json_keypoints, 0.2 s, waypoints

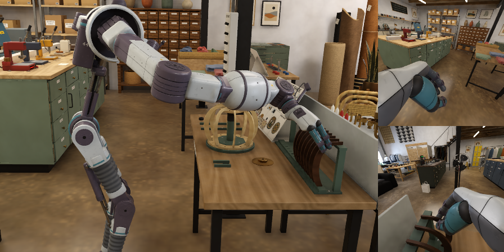R 691 -766 997, 53 -25 -81, -31 -95 9, 1, tips 21 46 154, 30 67 154, 6 68 153. L 403 721 1061, 52 33 -79, 47 -88 -5, 14, tips 22 -41 153, 34 -75 155, 9 -75 154. Base. Camera -136 -1840 1437, 28 92 -29, 96 -28 2
{"right": {"points": [627.2, -735.9, 1093.5, 694.3, -756.4, 995.6, 687.7, -776.2, 997.5], "thumb": [21.1, 46.0, 153.5], "index": [30.2, 66.8, 153.6], "middle": [6.3, 68.0, 153.3]}, "left": {"points": [340.6, 681.9, 1155.3, 410.9, 706.2, 1059.6, 395.0, 735.8, 1061.4], "thumb": [21.6, -40.8, 153.0], "index": [33.8, -74.8, 154.8], "middle": [8.6, -74.9, 154.3]}, "base": [0.0, 0.0, 0.000]}

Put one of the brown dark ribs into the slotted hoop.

{"right": {"points": [627.3, -735.8, 1095.6, 694.2, -756.8, 997.7, 687.8, -775.7, 999.4], "thumb": [20.3, 53.8, 151.1], "index": [29.8, 62.4, 152.1], "middle": [6.6, 62.7, 150.6]}, "left": {"points": [340.5, 681.8, 1155.6, 410.8, 706.2, 1059.9, 395.0, 735.6, 1061.7], "thumb": [21.7, -40.9, 153.0], "index": [33.1, -74.8, 154.9], "middle": [8.4, -74.2, 154.2]}, "base": [0.0, -0.1, 0.000]}
